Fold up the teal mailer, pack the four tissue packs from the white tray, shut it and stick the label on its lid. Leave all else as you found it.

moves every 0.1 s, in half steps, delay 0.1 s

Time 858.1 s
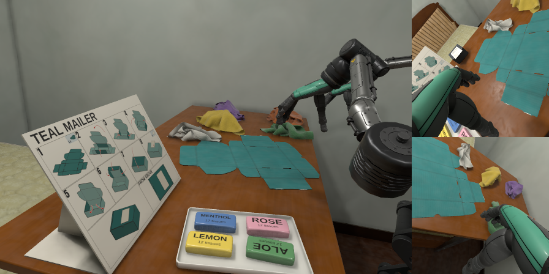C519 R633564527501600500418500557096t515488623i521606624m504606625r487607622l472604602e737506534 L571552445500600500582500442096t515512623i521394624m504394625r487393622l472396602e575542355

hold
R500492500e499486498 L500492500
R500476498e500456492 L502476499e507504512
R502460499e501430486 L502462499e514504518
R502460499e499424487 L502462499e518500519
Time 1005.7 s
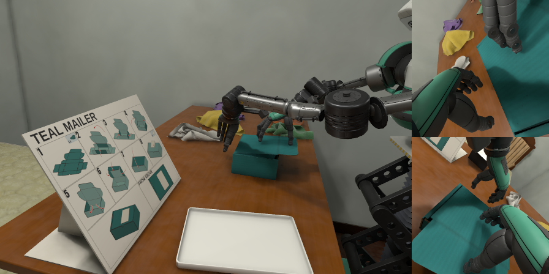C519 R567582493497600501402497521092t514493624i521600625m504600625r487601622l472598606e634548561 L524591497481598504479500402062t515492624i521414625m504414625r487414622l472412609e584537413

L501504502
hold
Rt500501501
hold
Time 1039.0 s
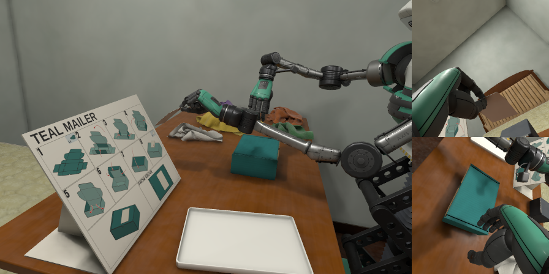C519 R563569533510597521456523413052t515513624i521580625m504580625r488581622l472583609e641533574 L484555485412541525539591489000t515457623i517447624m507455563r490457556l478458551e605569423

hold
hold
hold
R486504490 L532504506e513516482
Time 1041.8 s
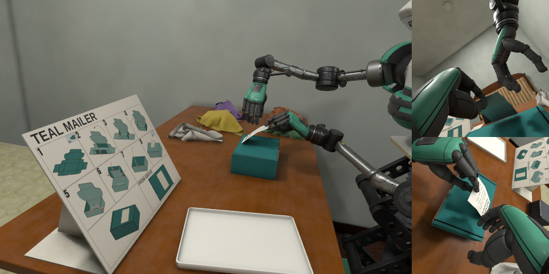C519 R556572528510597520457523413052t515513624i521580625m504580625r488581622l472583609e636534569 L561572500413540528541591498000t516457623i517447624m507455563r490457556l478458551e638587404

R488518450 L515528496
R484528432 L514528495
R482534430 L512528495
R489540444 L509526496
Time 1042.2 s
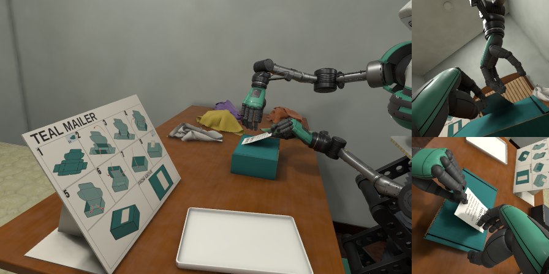C519 R554576517510597520457523412052t515513624i521580625m504580625r488581622l472583609e632536565 L564579499413540528541591498000t516457623i517447624m507455563r490457556l478458551e640587402

R495540462 L509524498
R500534482 L506516499
R501526494
R500518500
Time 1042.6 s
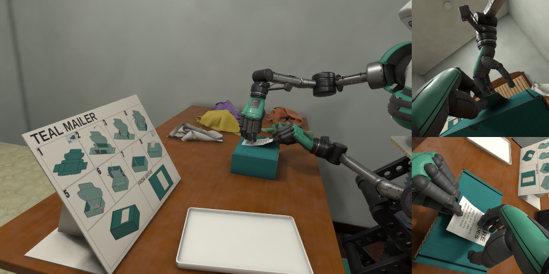C519 R553584510510597520457523413052t515513624i521580625m504580625r488581622l472583609e629539560 L565583498413540528541591498000t516458623i517448624m507455563r490457556l478458551e641587401

R500516500
R501516502
Ri500503501
Ri500504501
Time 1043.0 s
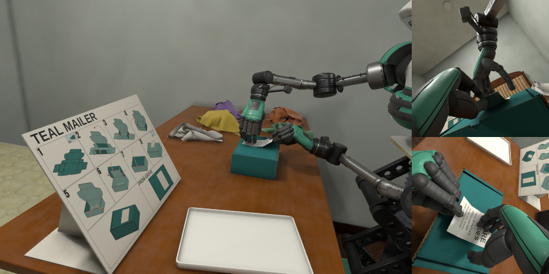C519 R552585510509598519457521412051t515513624i521577625m504580625r488581622l472583609e629540559 L565583498413540528541591497000t516458623i517448624m507455563r490457556l478458551e641587401

Ri500505501
Ri500506501 Lt503489496i502512495
Lt501496499i501504499
Ri499507501 Lt500501500i500499500
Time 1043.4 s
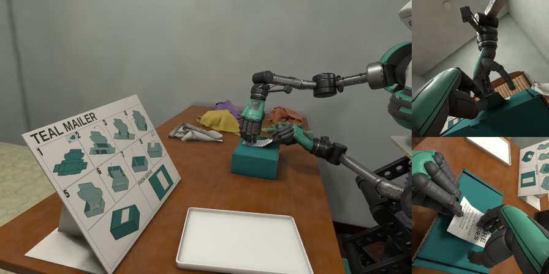C519 R552585510509598519457521412051t515513624i521577625m504580625r488581622l472583609e630540560 L565583498413540528541591497000t516458623i517448624m507455563r490457556l478458551e641587401

Lt500501500
Ri499507500 Lt500501500i499498500
Ri499508500 Lt500500499i499497500
Lt501500499i500497500
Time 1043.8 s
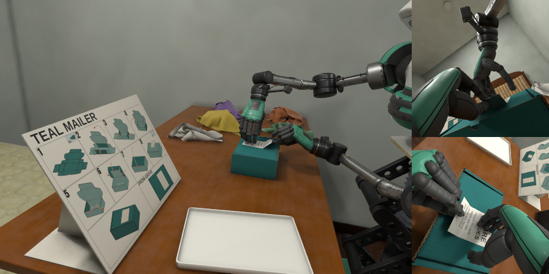C519 R553585510509598519457521412052t515513624i521579625m504580625r488581622l472583609e630540560 L565583498413540528541591497000t515464625i517446624m507455563r490457556l478458551e641587401

Ri500508500 Lt501499498
hold
Lt502496498
Rm499500501 L502498500
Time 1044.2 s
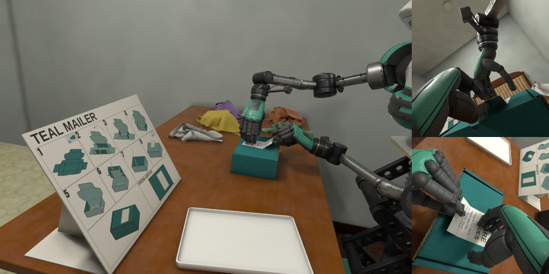C519 R553585510509598519457521412052t515513624i521580625m504580625r488581622l472583609e630540560 L565583498413540528541591497001t515466624i517444624m507455563r490457556l478458551e641587401

L509494498t502495498
L517490496t502495499
Ri500508501 L529488493t502493498
L535488492t502492498
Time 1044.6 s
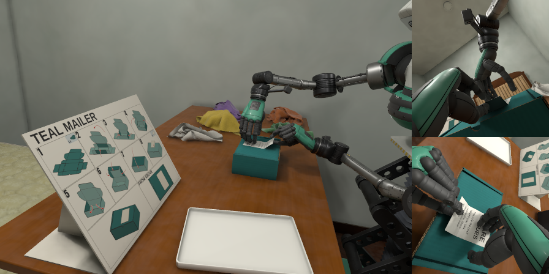C519 R553585510509598519457521412052t515513624i521581625m504579625r488581622l472583609e630540560 L567582498413540528541591497002t516467624i517444624m507455563r490457556l478458551e641587401

Rm500502500 L526490494t502490497
Ri499506500
Ri499505500 L504496499t502489497
Ri498505500 Lt502489497
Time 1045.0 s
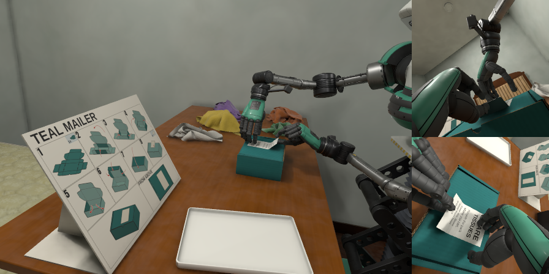C519 R553585510509598519457521412054t515513624i522582626m504581625r488581622l472583609e630540560 L571581497413540528541591497001t516466624i517444624m507455563r490457556l478458551e643587399

Ri498504500 Lt501489497
L504496499t500496498i499499500m500500501r500500501l500500501
Ri498503500 L509500496t498506502i499497501m500501505r500502504l501502503
L516500494t498509503i499497501m500501504r500501503l501503504
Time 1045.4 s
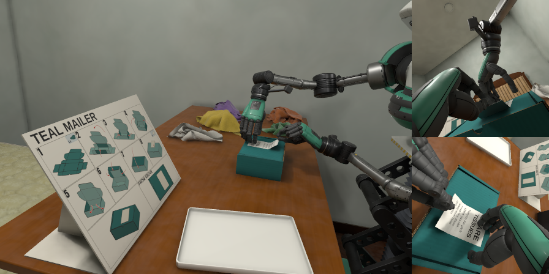C519 R553585510509598519457521412054t515513624i521582626m504581625r488581622l472583609e630540560 L572581496413540528541591498000t517458622i516443624m507455563r490457557l478458552e644587399

Ri499502500 L524498494t498508502i499497501m500501507r500502506l501503504
Rm501500500 L524496494l500501504
L514498495i500499500m499499504r500500504l500500503
Ri499502500 Li500499500m499500502r500500502l500499503
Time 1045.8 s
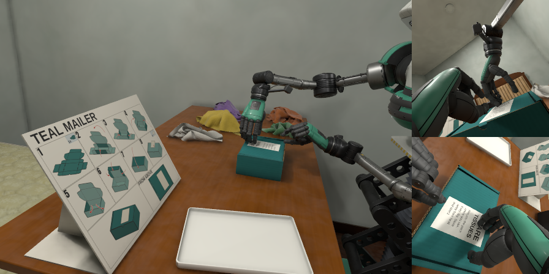C519 R553585510509598519457521412054t515513624i521582625m504581625r488581622l472583609e630540560 L577580495413540528541591498003t515467624i516440625m507457571r490460563l478462557e646587397

Ri499501500 Lm500500502r500500502l501500502
Lm500500502r500500502
Lm500500502
Ri499501500 Lr500500501
Ri499500500m499500500
L498502501
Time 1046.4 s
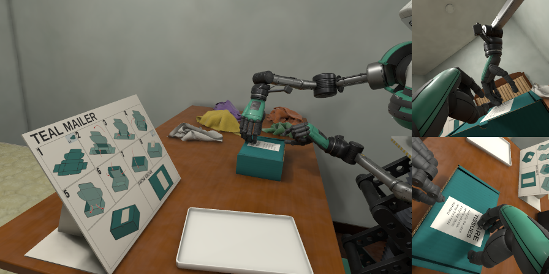C519 R553585510509598519457521412053t515513624i521582625m504580625r488581622l472583609e630540560 L577580495413540528541591498004t515467624i516439625m506457574r490460566l479461559e647587396

hold
Ri499500501 L498500501
Ri499499501
Lt500502500i499499500
L504498491i499498500
L512494474i500499500
L504486451t501504500i500497500
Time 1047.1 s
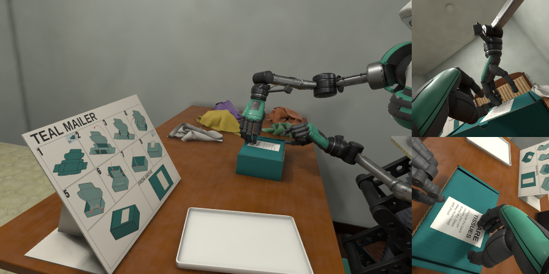C519 R553585509509598519457521412053t515513624i521581626m503580625r488581622l472583609e630540560 L577580494413540528541591498006t515468624i515438625m506457574r490460566l479461559e647587396

Ri499499500 L482476432t500501500i500499500
R514510501 L466472422t500505500i499495500e483472426
R536512494 L462472419t500501500i500498500
R559510488503502497500i500499500 L462470419t500506500i500494500
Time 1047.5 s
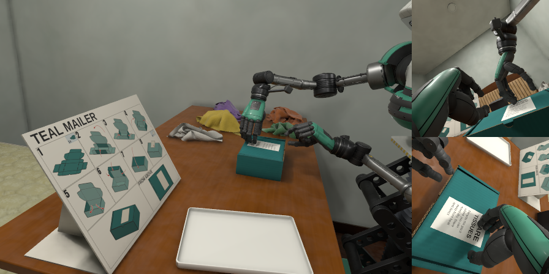C519 R553585509509598519457521412053t515513624i520581625m503580625r488581622l472583609e630541560 L575576481413540528541591497010t515471624i515436625m506457574r490460566l479461559e646583383

R572510485503502497500m501500500e535506533 L467470418t500501500i500498500
R573510481e534504531 L466470420t500505500i499494500
R568508475502502499500i501502500m501501501 L466472422500498500500t500501500i499498500
R539508468i502502500 L468474428t500506500i500495500
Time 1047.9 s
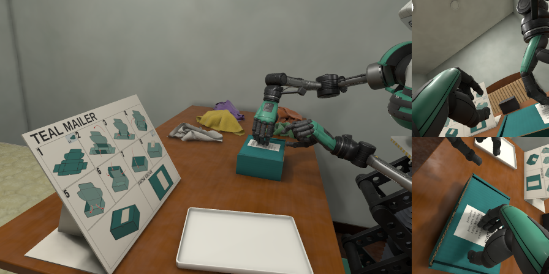C519 R566586506509598519456521413051t515513624i519578625m504580625r488581622l472583609e637542567 L567570464413540529541591497016t515475624i515431625m506457574r490460566l479461559e643573367

R499506463i502503500 L473478440t500501500i500499500
R465506473 L479482452t500505500i500496500
R443504496i501505501m500504501 L482488463
R436506519m499505501 L487492476
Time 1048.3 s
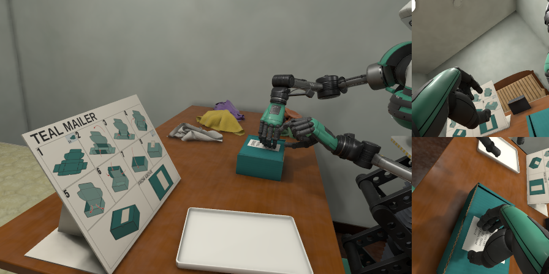C519 R568586499509598519455522413050t515513624i521577625m505577625r488581622l472583609e635543564 L562565451413540528541591497021t515479624i515427625m506457574r490460566l479461559e641562355

R439506532i500505501m499505501
R461508548i499505501
R491510564i499504500m499504501
R519512564
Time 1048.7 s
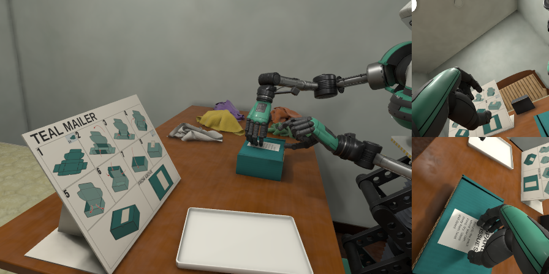C519 R557585504509598519456521413054t515513624i522581626m504581625r488581622l472583609e631541560 L561564447413540528541591498026t515482624i515425625m506457574r490460566l479461559e641559353

R541512553i498498500m500501500
R555512528i499497500m500499500e541498541
R565512503i499496500
R569512488i500496500m501498500
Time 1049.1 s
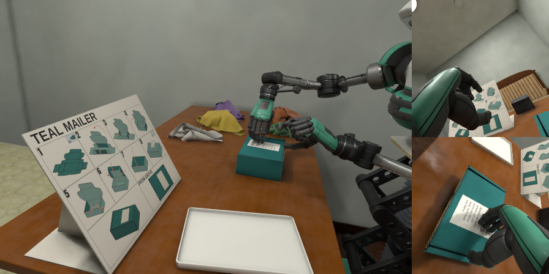C519 R563585513508598518455520413056t515513624i520585625m503583625r488581622l472583609e638541568 L560564448413540528541591498026t515482624i515425625m506457574r490460566l479461559e641559353

R563510485i501497500
R546508491m501499501
R524506495
Ri501500500
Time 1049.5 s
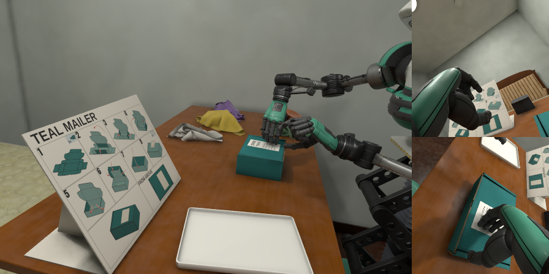C519 R575586511509598519455521413052t515513624i520579625m504580625r488581622l472583609e645542573 L560564448413540528541591498026t515482624i515425625m506457574r490460566l479461559e641559353

Ri501500500
hold
Ri501501500m500502500
hold
L500498498
